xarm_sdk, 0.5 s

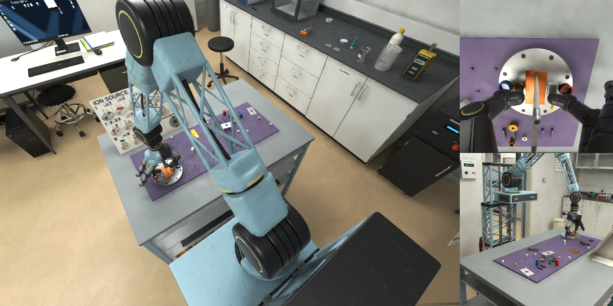R 643 87 46, 0 0 -100, 7 100 0, 39, tips 0 -33 158, 30 124 157, 0 30 160, -30 123 159. Base. Camera 1 160 913, 49 -36 -80, -59 -81 0
arm.set_servo_cartesian([642.6, 87.4, 46.4, 179.8, -0.2, 176.0])
arm.set_gripper_position(219)
arm.move_thumb(0.0, -32.7, 158.0)
arm.move_index(30.3, 123.8, 157.1)
arm.move_middle(0.0, 29.9, 159.7)
arm.move_ring(-30.3, 122.6, 159.0)
base.move(0.0, 0.0, 0.0)

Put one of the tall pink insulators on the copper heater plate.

arm.set_servo_cartesian([642.7, 69.8, 148.9, 179.8, 0.1, 173.7])
arm.set_gripper_position(212)
arm.move_thumb(0.0, -30.6, 158.1)
arm.move_index(30.3, 124.3, 156.5)
arm.move_middle(0.0, 28.9, 159.8)
arm.move_ring(-30.3, 124.8, 157.3)
